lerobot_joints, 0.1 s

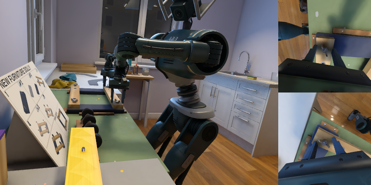R joints 67 98 -89 104 -92 67 146, 306 -530 62, 0 0 -100, -65 76 -1, 49. L joints 90 -14 -109 89 -90 71 3, 308 -143 64, 1 0 -100, 99 -15 1, 49. Torso joints 380. Base. Camera 542 867 370, -32 -92 -23, -95 31 11
{"right_j1.pos": 66.8, "right_j2.pos": 98.3, "right_j3.pos": -89.3, "right_j4.pos": 103.8, "right_j5.pos": -92.4, "right_j6.pos": 67.4, "right_j7.pos": 145.9, "right_grip.pos": 45, "left_j1.pos": 90.3, "left_j2.pos": -13.5, "left_j3.pos": -109.1, "left_j4.pos": 88.7, "left_j5.pos": -89.6, "left_j6.pos": 71.0, "left_j7.pos": 3.5, "left_grip.pos": 45, "t1.pos": 380.1, "forward.pos": 0.0, "left.pos": 0.0, "turn_left.pos": 0.0}

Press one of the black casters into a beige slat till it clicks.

{"right_j1.pos": 68.1, "right_j2.pos": 99.8, "right_j3.pos": -86.1, "right_j4.pos": 105.4, "right_j5.pos": -91.4, "right_j6.pos": 71.7, "right_j7.pos": 145.8, "right_grip.pos": 45, "left_j1.pos": 92.8, "left_j2.pos": -12.6, "left_j3.pos": -106.5, "left_j4.pos": 90.4, "left_j5.pos": -87.6, "left_j6.pos": 73.1, "left_j7.pos": 3.6, "left_grip.pos": 45, "t1.pos": 380.2, "forward.pos": 0.0, "left.pos": 0.0, "turn_left.pos": 0.0}
